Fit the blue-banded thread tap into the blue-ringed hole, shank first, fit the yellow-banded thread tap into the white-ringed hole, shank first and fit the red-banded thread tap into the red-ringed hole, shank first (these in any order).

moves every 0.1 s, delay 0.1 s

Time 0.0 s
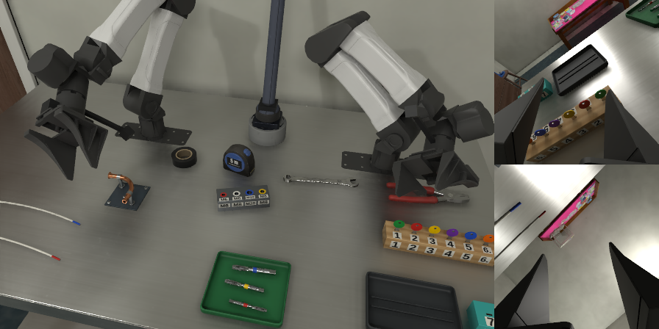C540 R421626394507539408581445483075 L579626381462528412440565546075

hold
L499494500502502499500
L497484499506505498500
L489473494512509495500
L476466487518515492500
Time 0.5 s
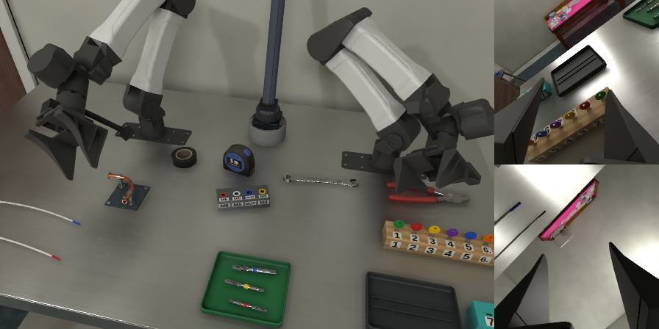C540 R421626394507539408581445483075 L579623381459531414442564551075

L461470478520518490500
L451479469520518491491
L444492465518515492500
L441502462515513493481
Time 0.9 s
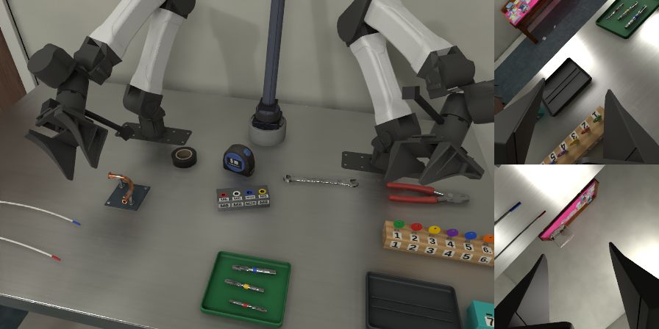C540 R421626394507539408581445483075 L566614373447554434462554575066

L440509462513513493500
L439514462512514493487
L439517464511514492500
L439520465511515491488
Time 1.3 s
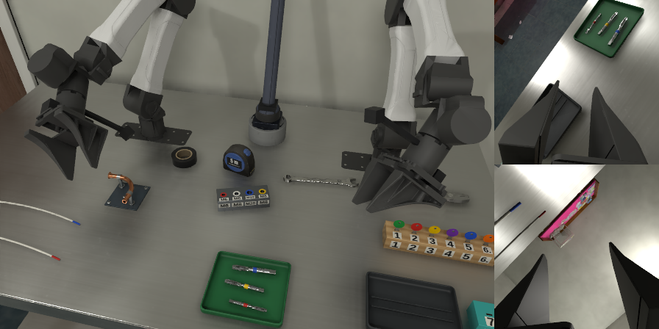C540 R421626394507539408581445483075 L546617361443568453480544588042

L439523466511514492500
L439525468513513493494
L440529471517512494500
L443531472520512494500
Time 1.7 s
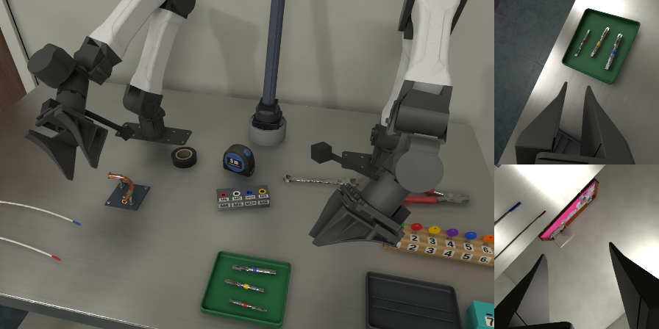C540 R421626394507539408581445483075 L525624349443577472498532595024

L450537476522512493500
L459542480522514492500
L471543488519514493500
L484537495513510495500
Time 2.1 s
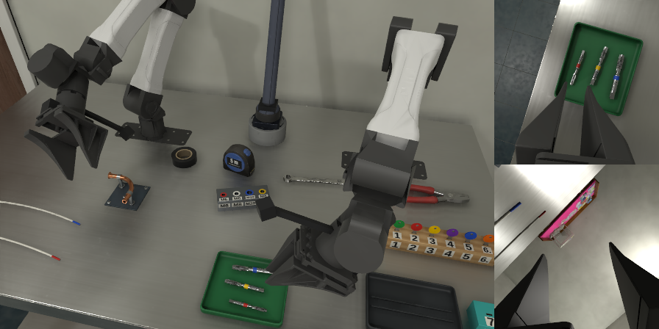C540 R421626394507539408581445483075 L511633341447584496512512599024

L493525500508506497500
L497513501
hold
hold
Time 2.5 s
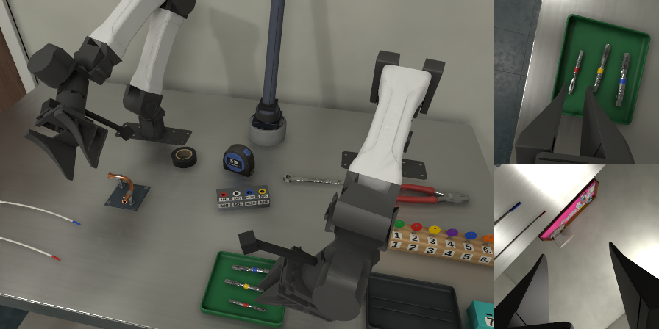C540 R421626394507539408581445483075 L507643340451587511521499598024

L497501499
L496506499500502499500
L495512500500503498500
L496519502500503497500
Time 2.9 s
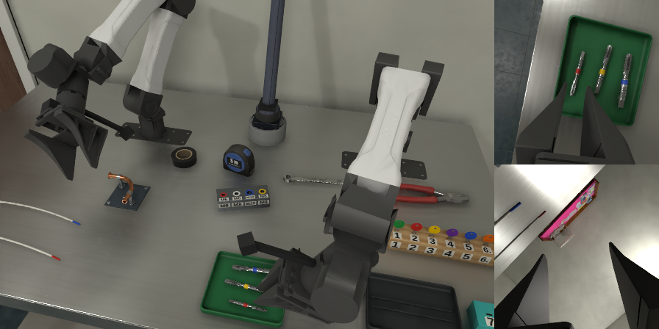C540 R421626394507539408581445483075 L507643339451587511521500598024

L497522503501503497500
L498522501
L499520500500501499493
L500516499
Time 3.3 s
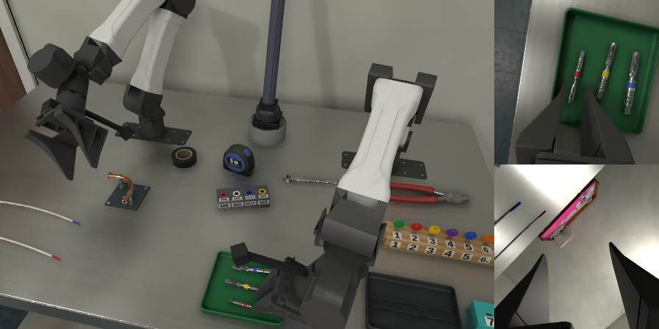C540 R421626394507539408581445483075 L505650340454588513524498597021

L500512501
hold
hold
L500506501
L500505501501500499484
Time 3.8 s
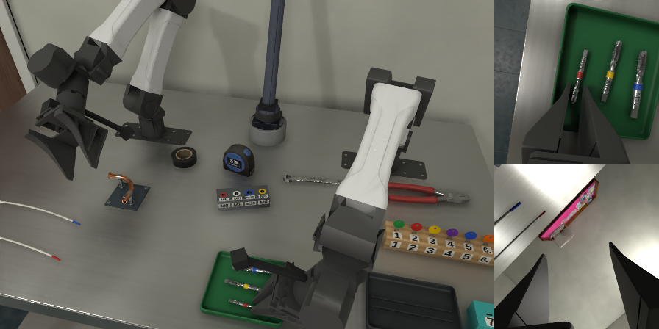C540 R421626394507539408581445483075 L505652339454588512524499597017

hold
hold
L500505501500501499500
hold
hold
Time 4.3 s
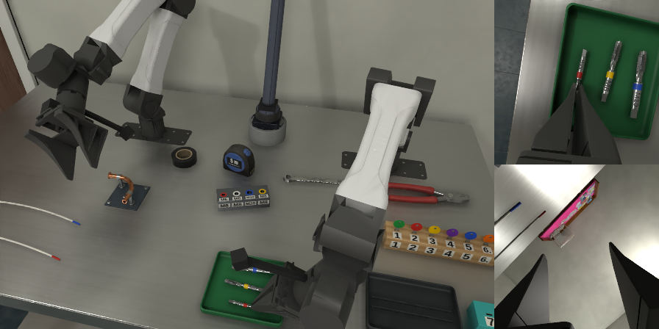C540 R421626394507539408581445483075 L505652340454588512524499597005

L499495501498502499500
L499485502495505499500
L498478505488512499500
L497472508481519499500
L496468513475525498500
